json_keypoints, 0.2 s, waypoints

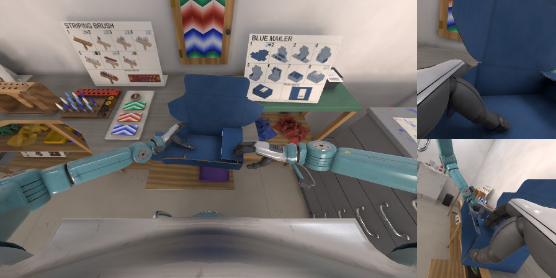R 334 -126 75, -1 59 -81, 41 74 53, 56, tips 15 12 124, 21 82 126, 4 85 126. L 471 70 22, 5 -86 -51, -98 5 -19, 86, tips 18 4 125, 21 -97 125, 4 -97 125. Base. Head 0 57. Camera 126 0 540, 54 0 -84, 0 -100 0
{"right": {"points": [334.3, -196.2, 172.1, 318.0, -154.2, 54.5, 349.2, -97.5, 95.3], "thumb": [15.2, 11.8, 124.3], "index": [20.8, 81.8, 125.5], "middle": [4.5, 84.7, 125.6]}, "left": {"points": [464.5, 173.8, 82.3, 418.9, 73.2, 11.4, 522.8, 67.7, 31.9], "thumb": [18.5, 3.9, 124.6], "index": [21.1, -97.1, 125.1], "middle": [4.1, -97.3, 125.2]}, "base": [0.0, 0.0, 0.000], "head": [0.002, 0.999]}

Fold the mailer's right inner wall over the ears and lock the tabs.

{"right": {"points": [338.1, -191.4, 174.7, 322.8, -153.0, 56.5, 350.1, -97.8, 92.4], "thumb": [15.2, 16.8, 124.3], "index": [20.8, 76.8, 125.5], "middle": [3.5, 83.7, 125.6]}, "left": {"points": [460.0, 172.7, 74.4, 416.9, 73.4, 0.6, 519.3, 67.2, 24.0], "thumb": [-8.4, 2.3, 120.5], "index": [21.2, -96.9, 125.2], "middle": [4.1, -97.0, 125.1]}, "base": [0.0, -0.1, 0.000], "head": [0.003, 0.998]}
